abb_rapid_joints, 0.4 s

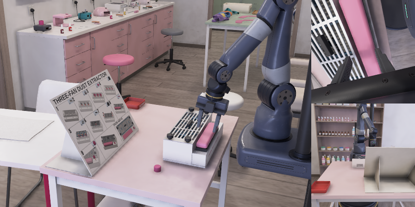R joints -36 10 127 -9 37 -46, 288 141 118, 15 -1 -99, -99 1 -15, 52. Torso joints 505. Base. Camera -3 1469 718, 33 -87 -35, -93 -36 2
MoveAbsJ [-36.2,9.8,127.0,-9.2,36.6,-45.9], vmax, fine, tool0;
g_MoveTo 52.2;
Set_torso [505.0];
Set_base [0.0,0.0,0.0];

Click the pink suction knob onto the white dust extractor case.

MoveAbsJ [-40.8,19.4,110.1,-7.0,46.9,-30.7], vmax, fine, tool0;
g_MoveTo 44.2;
Set_base [0.0,-0.1,0.0];
